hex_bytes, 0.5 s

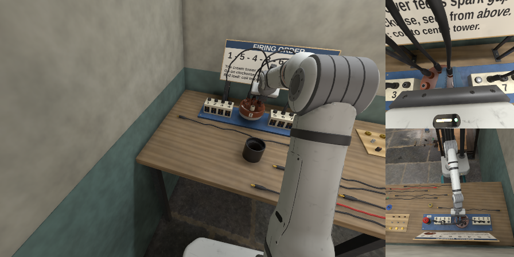R 340 463 726, 22 74 63, 95 -1 -32, 13. Base. Camera 598, 0 68 73, 100 0 0

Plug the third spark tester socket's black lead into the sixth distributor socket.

7FA8067D580B7F180BBF1800800800
